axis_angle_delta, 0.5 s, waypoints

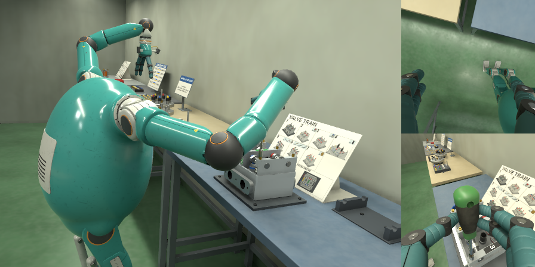R 442 -325 1225, 49 75 -43, 84 -55 0, 25, tips 0 -21 144, 12 22 146, -12 20 146. L 337 430 1256, 0 0 -100, 0 -100 0, 126, tips 0 75 145, 12 -74 147, -12 -74 147. Base. Camera -417 -1158 1400, 56 79 -24, 82 -56 7

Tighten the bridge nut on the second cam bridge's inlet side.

right position: 0.3 -0.3 -0.1; rotation: 0.00 -0.01 -1.00 20.4; gripper: 1.0; thumb: 0.0 2.7 -1.2; index: 0.0 -2.1 -0.8; middle: 0.0 -2.2 -0.9
left position: 0.0 0.0 0.0; rotation: 0.81 0.58 -0.01 0.1
base: 0.0 0.0 0.0
